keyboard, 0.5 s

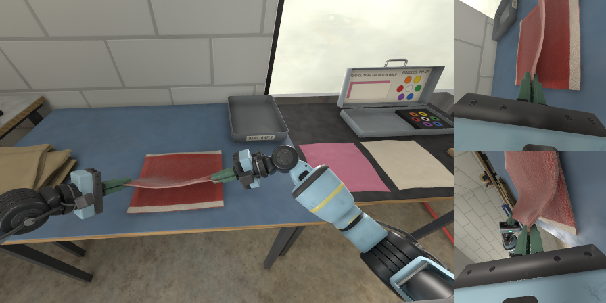R -34 454 339, -93 36 -4, 36 91 -19, 4. L -299 447 318, 53 50 68, -9 83 -55, 3. Base. Head -4 45. Camera 1336, 0 71 71, 100 0 0

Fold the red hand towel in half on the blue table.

R> f30 s21 i7 q4 l6 z2 L> d1 f31 s21 i4 e2 j6 x2
